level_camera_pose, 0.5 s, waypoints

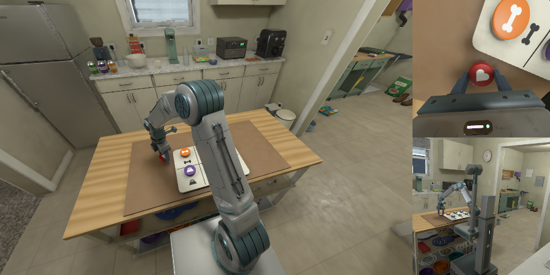R -232 597 482, -1 100 -2, 70 -1 -71, 58. Base. Camera 651, 0 69 73, 100 0 0
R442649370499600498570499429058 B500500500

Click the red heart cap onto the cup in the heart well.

R476640363503599487597500524049
